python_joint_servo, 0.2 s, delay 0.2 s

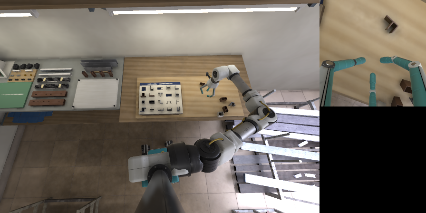R joints 57 71 -68 81 -99 78 -69, 499 -474 924, 1 0 -100, -21 -98 0, 41, tips 0 -27 200, 23 13 199, -23 13 199. Torso joints 476. Base. Camera 33 -19 1975, 36 -5 -93, -14 -99 -1
arm.servo_j([0.998, 1.240, -1.190, 1.414, -1.727, 1.370, -1.210])
arm.gripper.move(0.041)
arm.move_thumb(0.000, -0.027, 0.200)
arm.move_index(0.023, 0.013, 0.199)
arm.move_middle(-0.023, 0.013, 0.199)
torso.move(0.476)
base.move(0.000, 0.000, 0.000)

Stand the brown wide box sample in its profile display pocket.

arm.servo_j([0.914, 1.392, -1.175, 1.276, -1.607, 1.294, -1.652])
arm.move_index(0.024, 0.013, 0.199)
